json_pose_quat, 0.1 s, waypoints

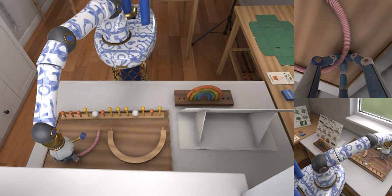R 661 -146 22, -3 0 -100, 100 3 -3, 14, tips 0 -17 146, 12 8 145, -11 8 145. Base. Camera 939 229 836, -59 -6 -81, -4 100 -4
{"arm": {"position": [0.661, -0.146, 0.022], "rotation": [0.009, -0.696, -0.718, 0.012], "gripper": 0.014, "thumb": [0.000, -0.017, 0.146], "index": [0.012, 0.008, 0.145], "middle": [-0.011, 0.008, 0.145]}, "base": [0.000, 0.000, 0.000]}

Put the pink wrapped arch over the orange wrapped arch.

{"arm": {"position": [0.662, -0.146, 0.033], "rotation": [0.008, -0.693, -0.721, 0.012], "gripper": 0.000, "thumb": [0.000, -0.006, 0.141], "index": [0.004, -0.002, 0.140], "middle": [-0.004, -0.001, 0.140]}}
